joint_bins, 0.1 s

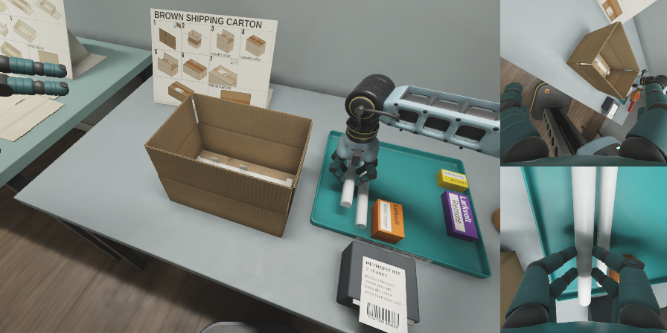R joints 91 49 -100 98 -94 89 -20, 477 -254 70, -6 -16 -99, -36 -92 17, 17, tips 19 -15 130, 19 18 131, -19 18 131, -19 -15 131. L joints 126 97 -89 123 -59 90 -32, 372 301 330, 33 -47 -82, 28 -78 56, 112, tips 19 87 118, 19 -86 119, -19 -88 118, -19 88 118. Torso joints 614. Base. Head 0 52. Camera 129 0 547, 62 0 -79, 0 -100 0

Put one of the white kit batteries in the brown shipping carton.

138 127 133 129 136 138 122 5 128 128 128 128 128 128 128 128 128 128 128 128 128 128 128 128 128 128 128 255 128 128 128 128 128 128 128 128 128 128 128 128 128 128 128 128 128 128
